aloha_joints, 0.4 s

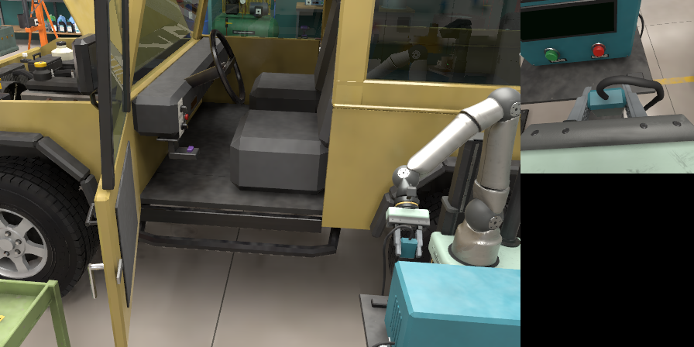R joints 69 0 3 130 69 49 -113, 351 -309 1060, 78 -1 -63, -1 -100 1, 44. Torso joints 471. Base. Camera 1461 -632 1802, -90 -7 -43, -9 100 3
[1.205, -0.007, 0.055, 2.271, 1.197, 0.860, -1.975, 0.40, 0.471, 0.000, 0.000, 0.000]

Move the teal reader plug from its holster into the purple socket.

[1.205, -0.008, 0.055, 2.271, 1.197, 0.860, -1.975, 0.31, 0.471, 0.000, -0.011, -0.052]
